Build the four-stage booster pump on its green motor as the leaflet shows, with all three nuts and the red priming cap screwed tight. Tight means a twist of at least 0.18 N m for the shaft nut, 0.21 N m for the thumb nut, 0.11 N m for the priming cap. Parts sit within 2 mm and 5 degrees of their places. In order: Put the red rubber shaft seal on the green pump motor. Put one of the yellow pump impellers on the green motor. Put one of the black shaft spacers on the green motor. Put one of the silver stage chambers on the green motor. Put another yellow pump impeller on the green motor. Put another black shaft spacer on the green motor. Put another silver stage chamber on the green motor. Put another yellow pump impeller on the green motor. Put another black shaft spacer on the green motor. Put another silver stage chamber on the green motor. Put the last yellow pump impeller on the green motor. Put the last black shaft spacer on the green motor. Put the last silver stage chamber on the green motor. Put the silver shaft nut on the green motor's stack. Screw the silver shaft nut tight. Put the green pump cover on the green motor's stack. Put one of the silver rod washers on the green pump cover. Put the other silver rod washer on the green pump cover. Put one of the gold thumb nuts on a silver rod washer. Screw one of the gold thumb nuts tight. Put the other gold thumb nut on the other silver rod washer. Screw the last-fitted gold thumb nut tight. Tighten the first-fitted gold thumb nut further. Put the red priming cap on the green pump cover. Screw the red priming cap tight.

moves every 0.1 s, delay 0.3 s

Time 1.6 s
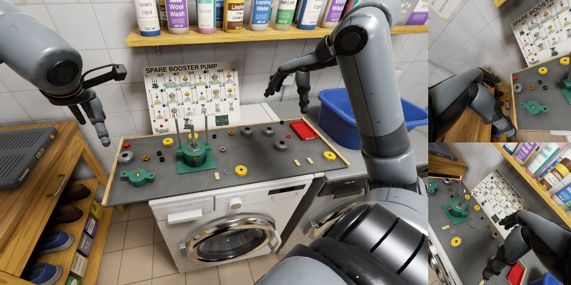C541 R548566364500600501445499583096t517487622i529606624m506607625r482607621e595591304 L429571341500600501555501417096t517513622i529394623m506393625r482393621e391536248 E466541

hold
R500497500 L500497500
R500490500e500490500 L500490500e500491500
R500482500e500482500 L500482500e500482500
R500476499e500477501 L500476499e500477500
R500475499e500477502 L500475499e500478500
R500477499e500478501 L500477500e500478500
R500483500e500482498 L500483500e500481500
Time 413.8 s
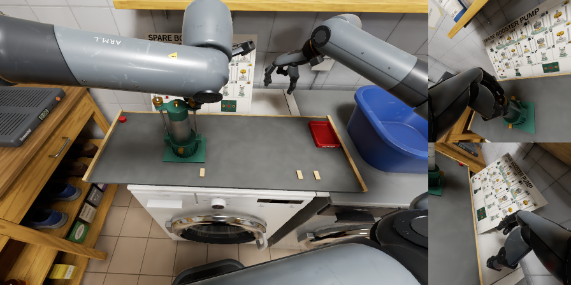C551 R556599389500600500427500568067t516505624i527588625m506589625r487541567e610560293 L486581347500600500556500417024t516474624i525433625m506433625r487460566e415525291 E488552

Lt501491498i500501499m500502499
Lt502483496i500504499m500503498r500499498
Lt502482496i500506499m500504497r500500497
L500500500500501500500t501487497i500505499m500504498
L500500501500507500500t501487496i499507498m500506497r500500497
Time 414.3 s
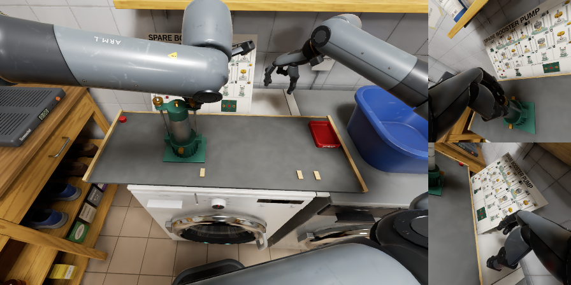C551 R556599389501600500427500568067t516505624i527588625m506589625r487541567e610560292 L485581347500600500556500417021t517475624i525436624m506438625r487460566e415525290 E488552

L500500500500517500500t502487497r500500497
L500500500499532499500t502486496
L500500499499545499500t502485496r500500497e465508481
L500500499500551499500t502484496i499508498m500506498
L500500498500552499500t502482495m500507497r500499497
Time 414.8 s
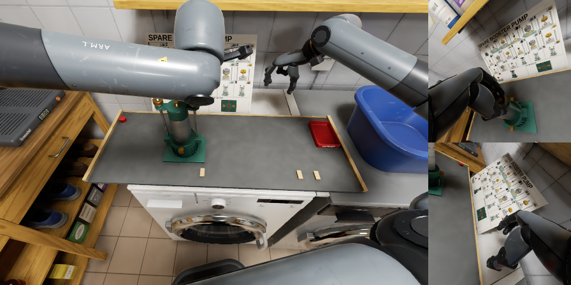C551 R556599389500600500427500568067t516505624i527588625m506589625r487541567e610560293 L486581347500600500539500408019t516473623i525436624m506437624r487460561e412525289 E488552

L500500498500550499500i499510497
L500500499500549499500m500508497e485506488
L499500499500548499500r500499499
L499500499500547499500
L499500499499547500500e506523513
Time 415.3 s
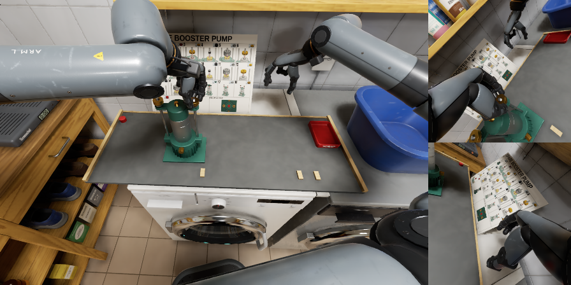C551 R556599389501600500427500568067t516505624i527588625m506589625r487541567e610559292 L485581347500600500450500414018t517471623i525435625m506437624r487459558e395531279 E488552

L499500499499548500500
L499500499499550500500
L499500499500551500500
L499500499500552500500
L498500499500551500500e542505524
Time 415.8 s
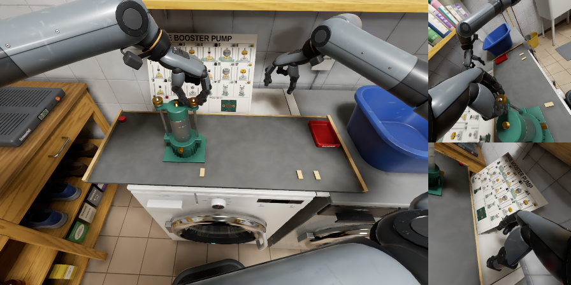C551 R556599389501600500427500568067t516505624i527588625m506589625r487541567e610559292 L485581347500600500401500486018t517471623i525435625m506437624r487458557e396540283 E488552

L498500499500536500500
L499500498500515501500
L498500498
hold
Lt501485496i499510497m500507497r500499499
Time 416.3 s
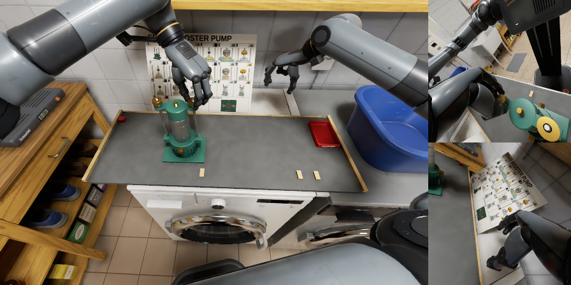C551 R556599389500600500427500568067t516505624i527588625m506589625r487541567e609559292 L485581347501600499421501561018t517471623i525435625m506437624r487458557e414546295 E488552

Lt501493499i500504499m500503499
Lt501500500i500499500m500499500r500501500
L498500499t500501500r500501501
Lt500501500i500498500m500498500
Lt500502500i500498500m500498500
Lt500504500i500496500m500497500
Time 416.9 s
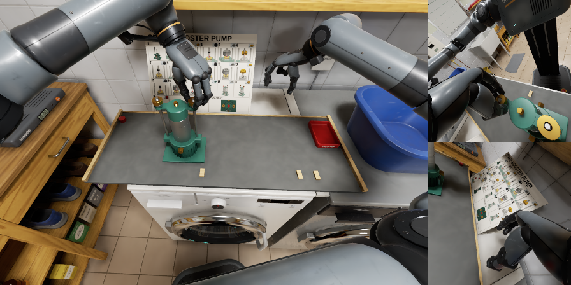C551 R556599389500600500427500568067t516505624i527588625m506589625r487541567e610559292 L485581347500600499421501562021t517473624i525434625m506436625r487458557e415546296 E488552

Lt500505500i500495500m500493500r500501504
Lt500503500r500501505
Lr500501505
Lm500499500r500501506
L500500500500488500500m500501500
L500500500500470500500r500500503
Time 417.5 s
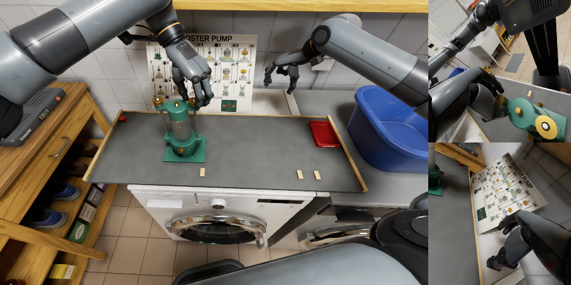C551 R556599389501600500427500568067t516505624i527588625m506589625r487541567e610559293 L485581347500600500421500561032t516478624i526429625m506429625r487459560e415546296 E488552

L499500500500459500500e463493478
L499500499501456500500
L500499499501455499500
L501499500500456499500
L502499500500456499500
